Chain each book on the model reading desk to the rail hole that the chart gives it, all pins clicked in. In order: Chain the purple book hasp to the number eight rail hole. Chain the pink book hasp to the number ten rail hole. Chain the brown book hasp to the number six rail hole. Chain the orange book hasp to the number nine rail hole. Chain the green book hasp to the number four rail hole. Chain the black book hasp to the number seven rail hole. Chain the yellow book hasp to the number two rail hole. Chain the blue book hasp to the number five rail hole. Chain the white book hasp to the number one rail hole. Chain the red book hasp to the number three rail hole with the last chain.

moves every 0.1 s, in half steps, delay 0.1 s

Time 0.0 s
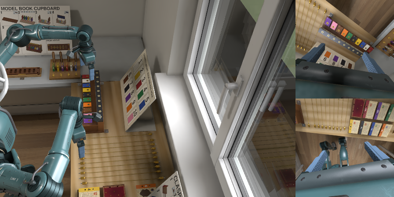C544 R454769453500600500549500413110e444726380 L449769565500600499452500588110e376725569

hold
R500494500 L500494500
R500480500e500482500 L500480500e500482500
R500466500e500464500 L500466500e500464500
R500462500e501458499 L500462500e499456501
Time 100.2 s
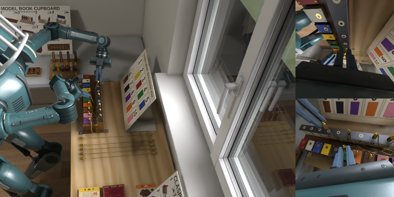C544 R448814571559571540556500417010e440751482 L459810595492578437599500486010e391769647

hold
R500500500
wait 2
R500508500 L500508500
R501516499 L500514500499500501500
R501516499 L500514500
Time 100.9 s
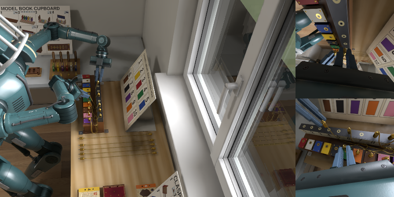C544 R448815571559571540556500417010e440752483 L459810595492578438599500486010e391769647

R500510500 L500510500
R499512501 L500512500
R500516500 L500516500
R500520500 L500522500500500500500
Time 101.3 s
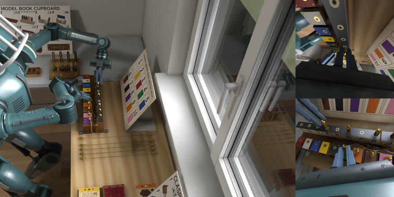C544 R448818571559570540556500417010e440753483 L459812595491577437599500487010e391770647

R500524500 L500524500
R500524500 L500522500
hold
hold
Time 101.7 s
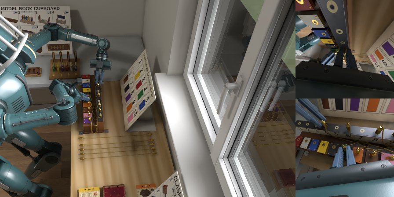C544 R448820571560570540556500417010e440755483 L459814595492576436599499486010e391770647

R500508500 L501508501
R500504500498500504510 L501504501501500501510
R500502500498500504507 L501502501501500501507
R501500499
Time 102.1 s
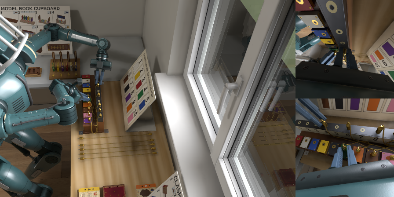C544 R448820571559570540556500417019e440755483 L459815595491576436599500487015e391770647

hold
L499498501
R497492497 L498492504
R493482493 L501482507501500499500
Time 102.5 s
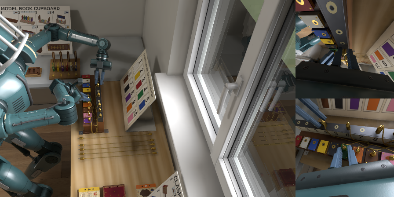C544 R448820571558571540556500417017e440755483 L459814595491577436599500486017e391770647

R490466477497502508500 L508466503506504495500
R494458457492504521500 L516454494512510489500e516486497
R508456431485508537500 L528450472521522478500
R517458412477512553500e512474417 L539452451531530469500
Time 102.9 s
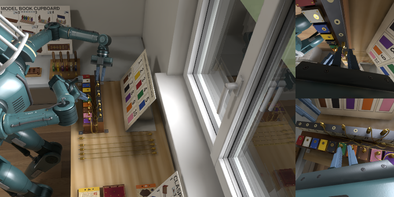C544 R447813564552578536554502416017e441750478 L461807595493581442598496481017e393769647

R521460398474514561500 L547452436537536464500
R520464391474512564500 L549452432539538462500
R520480382477512561500 L552454429539538462500
R521496374477512558500 L553460428540538461500
